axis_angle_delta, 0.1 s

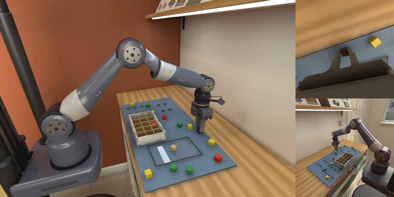R 649 -31 40, 0 -1 -100, -6 -100 1, 28. Base. Camera 250 -600 509, 23 88 -42, 96 -27 -5

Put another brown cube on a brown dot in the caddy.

position: 0.0 0.0 0.0; rotation: -0.11 0.20 -0.97 0.1; gripper: 2.0
base: 0.0 0.0 0.0
